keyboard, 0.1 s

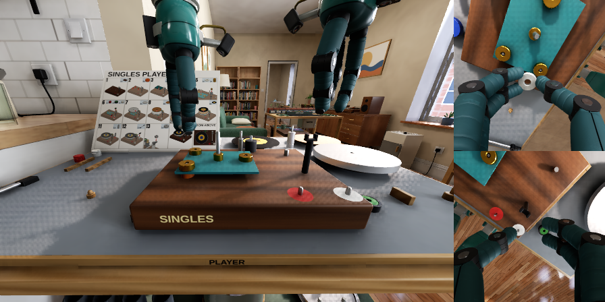R 148 2 233, -1 100 0, 72 0 69, 30, tips 0 -24 146, 12 23 147, -12 23 146. L -66 35 247, 0 100 0, 38 0 -93, 13, tips 0 16 145, 12 -15 146, -12 -15 146. Base. Head 0 19. Camera 177, 0 32 95, 100 0 0

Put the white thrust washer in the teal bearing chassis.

R> d11 s4 L> d10 r5 w1 x13
